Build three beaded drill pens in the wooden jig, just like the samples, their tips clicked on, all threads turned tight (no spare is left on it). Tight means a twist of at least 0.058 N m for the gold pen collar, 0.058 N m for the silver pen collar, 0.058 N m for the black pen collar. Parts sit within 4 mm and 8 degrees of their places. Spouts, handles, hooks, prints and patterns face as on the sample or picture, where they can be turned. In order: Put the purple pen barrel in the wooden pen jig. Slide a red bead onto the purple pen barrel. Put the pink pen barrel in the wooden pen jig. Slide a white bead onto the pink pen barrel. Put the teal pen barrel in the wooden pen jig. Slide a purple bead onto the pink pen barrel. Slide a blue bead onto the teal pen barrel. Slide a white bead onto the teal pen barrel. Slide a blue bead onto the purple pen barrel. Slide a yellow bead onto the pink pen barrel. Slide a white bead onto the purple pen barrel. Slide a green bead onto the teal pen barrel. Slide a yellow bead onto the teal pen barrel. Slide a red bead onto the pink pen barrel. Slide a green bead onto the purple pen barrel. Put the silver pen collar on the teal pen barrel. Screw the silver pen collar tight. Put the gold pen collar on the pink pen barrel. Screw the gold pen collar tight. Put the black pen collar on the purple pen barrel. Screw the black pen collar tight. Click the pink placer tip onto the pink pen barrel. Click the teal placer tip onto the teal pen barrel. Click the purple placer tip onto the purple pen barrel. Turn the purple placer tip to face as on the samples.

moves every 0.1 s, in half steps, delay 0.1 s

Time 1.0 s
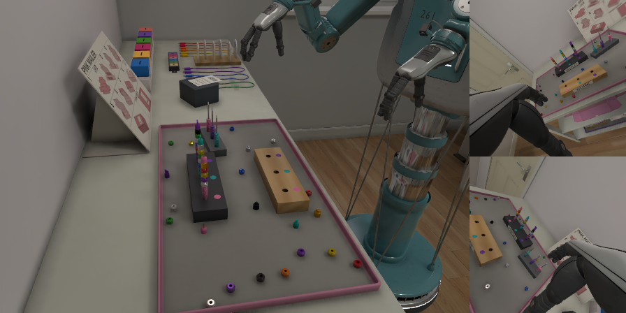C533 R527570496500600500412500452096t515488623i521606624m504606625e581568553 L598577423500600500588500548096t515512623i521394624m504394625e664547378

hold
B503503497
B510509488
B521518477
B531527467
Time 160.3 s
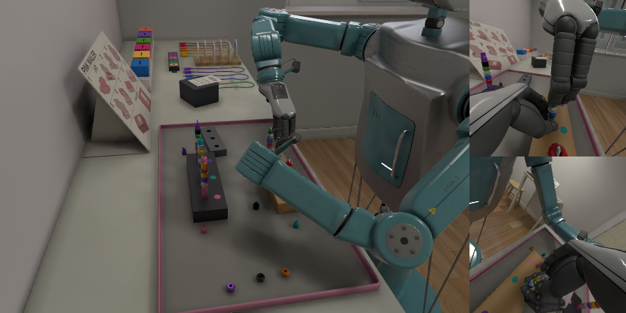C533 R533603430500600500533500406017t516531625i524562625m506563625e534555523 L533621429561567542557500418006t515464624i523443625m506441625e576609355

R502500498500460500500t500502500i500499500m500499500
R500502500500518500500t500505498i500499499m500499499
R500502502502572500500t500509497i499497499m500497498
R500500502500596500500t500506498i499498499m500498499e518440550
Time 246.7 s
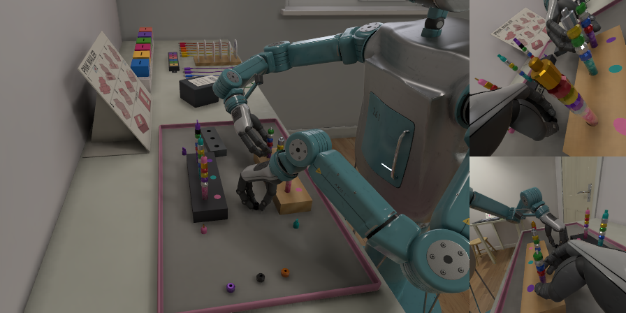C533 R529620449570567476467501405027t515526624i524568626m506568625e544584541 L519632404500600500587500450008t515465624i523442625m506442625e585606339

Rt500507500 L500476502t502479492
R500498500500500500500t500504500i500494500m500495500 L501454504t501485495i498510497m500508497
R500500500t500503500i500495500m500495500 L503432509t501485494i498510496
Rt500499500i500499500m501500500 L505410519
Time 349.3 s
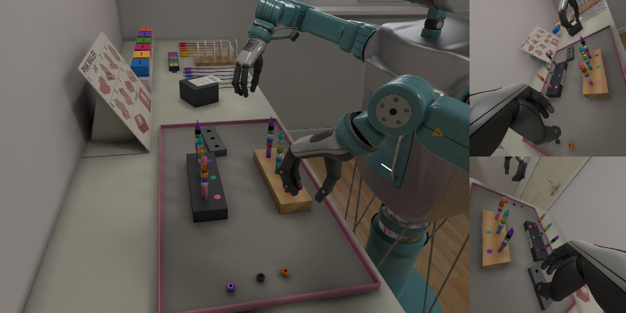C533 R515591482501600499437500423026t515526624i524568625m506568625e562556564 L537592366500600500583500444027t515474624i523432625m506432625e612560310

R487504528
R494502513
hold
R500502500500498500500
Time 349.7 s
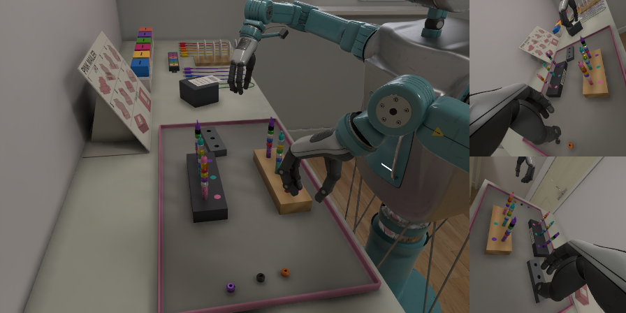C533 R512592489500600500444500417026t515526624i524568625m506568625e565556567 L537592366500600500583500444027t515474624i523432625m506432625e612559310

hold
R500500498500500500500
hold
hold
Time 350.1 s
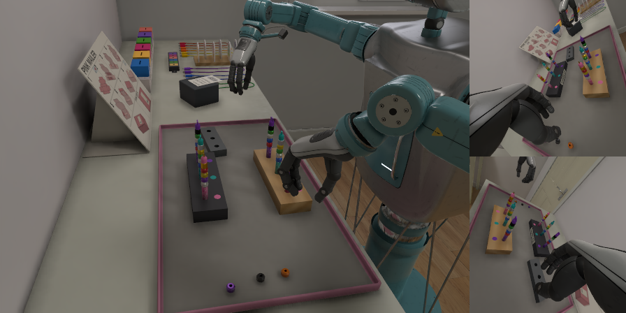C533 R511593489500600500445500417026t515526624i524568625m506568625e565556567 L537592366500600500583500444027t515474624i523432625m506432625e612559310

hold
hold
hold
hold
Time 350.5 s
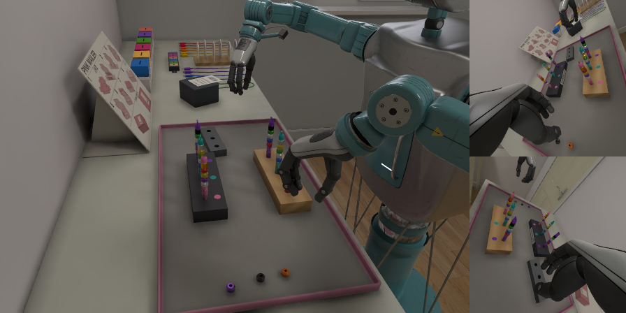C533 R511593489501600500445500417026t515526624i524568625m506568625e565556567 L537592366500600500583500444027t515474624i523432625m506432625e612559310

hold
hold
hold
hold
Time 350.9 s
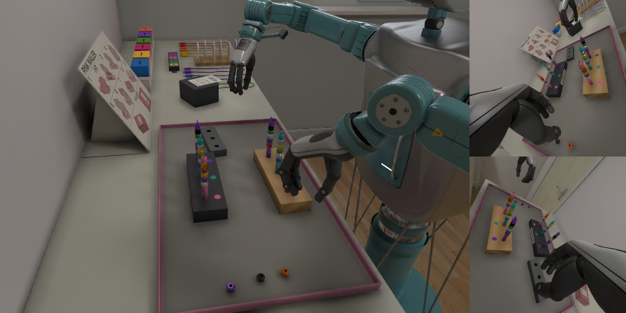C533 R511593489500600500445500417026t515526624i524568625m506568625e565556567 L536592366500600500583500444027t515474624i523432625m506432625e612559310

done
